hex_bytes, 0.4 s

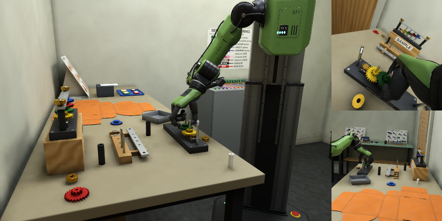R 66 266 812, 0 100 -7, -91 -3 -42, 18, tips 17 24 106, 17 69 107, 6 43 74, -10 40 66. Base. Camera 312, 0 24 97, 100 0 0

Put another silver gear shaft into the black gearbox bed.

85790854B7B87DEA42CE7800800800800800800800800800800800800800800800
